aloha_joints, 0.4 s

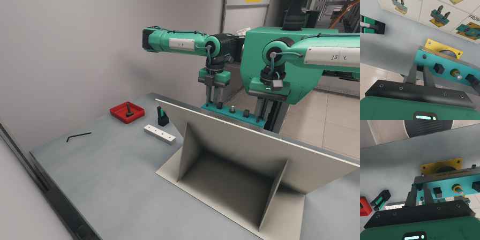R joints 103 46 -89 130 103 -93 -96, 416 -163 152, 0 -1 -100, 0 100 -1, 19. L joints 107 25 -94 121 105 -85 104, 417 32 152, 0 0 -100, 16 -99 0, 18. Torso joints 570. Base. Camera 992 121 474, -66 -51 -55, -60 80 -2
[1.870, 0.439, -1.636, 2.115, 1.829, -1.485, 1.812, 0.16, 1.792, 0.811, -1.555, 2.270, 1.797, -1.616, -1.682, 0.17, 0.570, 0.000, 0.000, 0.000]

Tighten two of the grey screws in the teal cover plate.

[1.947, 0.434, -1.714, 2.114, 1.872, -1.409, 2.669, 0.16, 1.745, 0.813, -1.500, 2.268, 1.790, -1.647, -2.567, 0.17, 0.569, 0.000, 0.000, 0.000]
